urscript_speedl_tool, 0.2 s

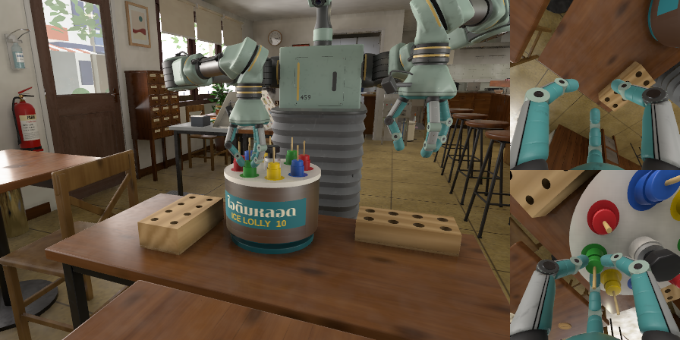R -14 186 796, 0 100 0, 100 0 9, 21, tips 0 -19 145, 16 9 145, -15 9 144. L 317 121 634, 0 100 0, -78 0 63, 56, tips 0 36 147, 31 -18 147, -31 -18 147. Base. Camera 1129, 0 25 97, 100 1 0

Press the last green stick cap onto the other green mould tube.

speedl(in_tool([0.002, 0.001, -0.004, 0.00, 0.00, 0.00]), a=5) # right
rq_move(245) # right
set_thumb([0.000, 0.000, 0.000]) # right
set_index([0.000, 0.000, 0.000]) # right
set_middle([0.000, 0.000, 0.000]) # right
speedl(in_tool([0.000, 0.000, 0.000, 0.00, 0.00, 0.00]), a=5) # left
rq_move(154) # left
set_thumb([0.000, 0.000, 0.000]) # left
set_index([0.000, 0.000, 0.000]) # left
set_middle([0.000, 0.000, 0.000]) # left
set_base([0.000, 0.000, 0.00])
